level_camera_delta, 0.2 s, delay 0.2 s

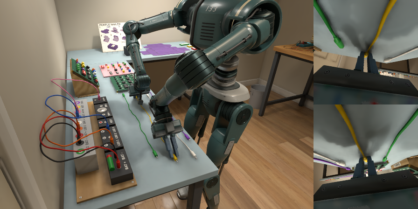R -122 530 1073, -25 71 66, -93 0 -36, 11. L 62 530 581, 25 70 -67, 94 -1 35, 11. Base. Camera 1365, 0 48 88, 100 0 0

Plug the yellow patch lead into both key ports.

R493452496494504499489 L498451500505496503489 B500500500
